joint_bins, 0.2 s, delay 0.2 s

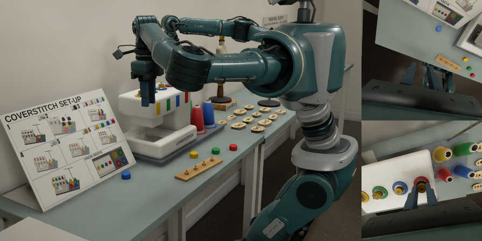R joints 97 15 -89 65 -85 96 -129, 558 -70 276, 1 0 -100, 0 -100 0, 21. L joints 115 79 -98 118 -78 102 -131, 356 356 299, 0 -1 -100, 16 -99 1, 30. Torso joints 376. Base. Camera -335 1295 599, 50 -81 -30, -85 -53 0

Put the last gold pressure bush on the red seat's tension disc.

126 128 127 129 127 126 129 35 128 128 128 128 128 128 128 69 128 128 128 128
